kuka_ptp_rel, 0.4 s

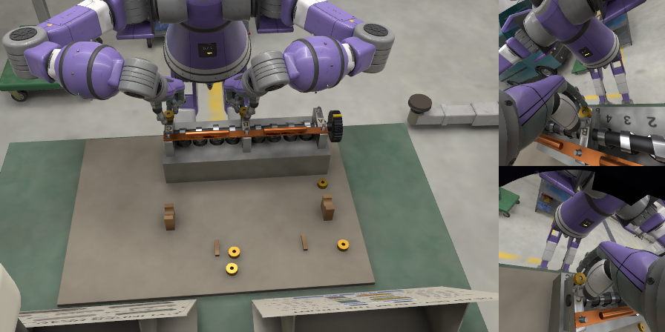R joints 122 44 -87 109 134 -92 -85, 354 -104 155, 0 1 -100, -89 45 0, 27, tips 15 26 124, 24 69 126, 6 68 125, -10 40 65. L joints 117 42 -80 109 130 -92 -76, 356 81 155, 0 -1 -100, 85 53 0, 18, tips 15 -32 124, 24 -66 125, 6 -63 125, -10 -40 61. Torso joints 428. Base. Camera 1259 5 1001, -65 7 -76, 9 100 1

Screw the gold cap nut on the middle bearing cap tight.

R: PTP_REL {A1 0.33, A2 -1.45, A3 -0.71, A4 -0.93, A5 0.22, A6 -1.65, A7 -2.72}
R: GRIP(20.3)
R: SET_thumb({thumb_x -0.3, thumb_y 0.1, thumb_z 0.0})
R: SET_index({index_x 0.5, index_y -1.1, index_z 0.7})
R: SET_middle({middle_x 0.0, middle_y -1.6, middle_z 0.3})
L: PTP_REL {A1 0.57, A2 -1.44, A3 -0.98, A4 -1.09, A5 0.51, A6 -1.84, A7 -3.18}
L: GRIP(22.0)
L: SET_thumb({thumb_x -1.3, thumb_y 9.7, thumb_z 1.0})
L: SET_index({index_x 1.2, index_y -9.1, index_z 1.2})
L: SET_middle({middle_x -0.1, middle_y -6.0, middle_z 1.7})
L: SET_ring({ring_x 0.0, ring_y 0.0, ring_z 2.2})
